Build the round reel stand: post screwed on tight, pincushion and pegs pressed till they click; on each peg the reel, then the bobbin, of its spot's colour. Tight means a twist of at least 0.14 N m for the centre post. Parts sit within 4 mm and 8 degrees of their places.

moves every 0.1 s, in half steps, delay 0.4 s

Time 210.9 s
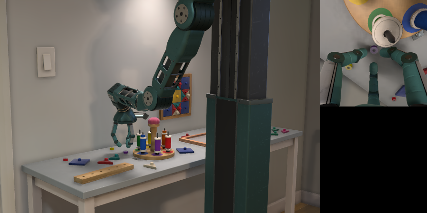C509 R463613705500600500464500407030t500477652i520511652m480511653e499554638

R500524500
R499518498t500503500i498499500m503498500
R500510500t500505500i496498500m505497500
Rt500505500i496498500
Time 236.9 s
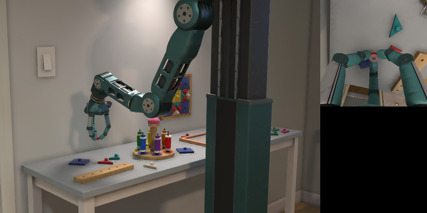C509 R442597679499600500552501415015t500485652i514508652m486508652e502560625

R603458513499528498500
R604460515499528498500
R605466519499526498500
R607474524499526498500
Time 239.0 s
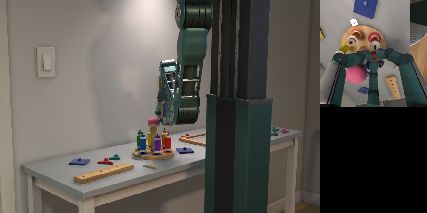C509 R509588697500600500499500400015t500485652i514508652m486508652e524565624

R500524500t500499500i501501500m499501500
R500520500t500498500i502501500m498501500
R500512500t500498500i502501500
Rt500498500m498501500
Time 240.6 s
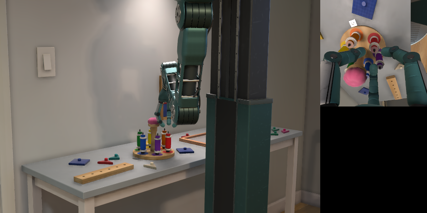C509 R511584698499600500494500400039t500472652i524514652m476514652e523564627

R520444525499516498500
R513460517500510500500
R508474510500506500500
hold
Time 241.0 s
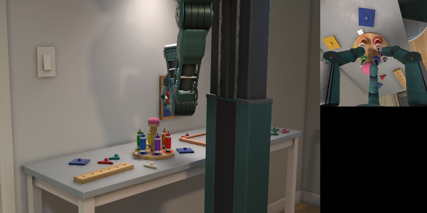C509 R518568705500600500475500403040t500471652i524514652m476514652e522558642

hold
R500500500
hold
hold
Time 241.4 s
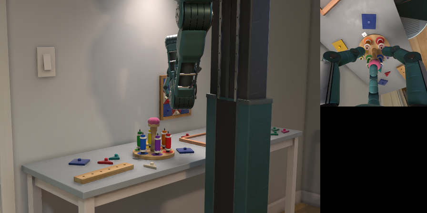C509 R520562707500600500470500405040t500471652i524514652m476514652e522554648

hold
hold
hold
hold
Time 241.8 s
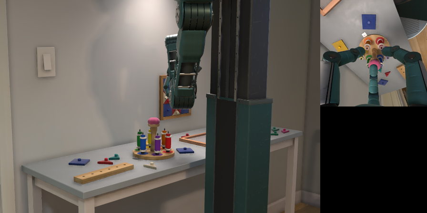C509 R520562707500600500470500405040t500471652i524514652m476514652e522554648

hold
hold
hold
hold
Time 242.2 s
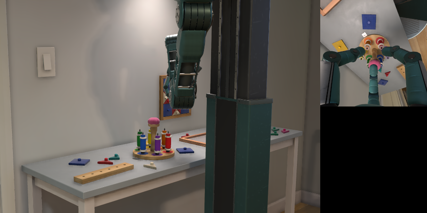C509 R520562707500600500470500405040t500471652i524514652m476514652e522554648

done
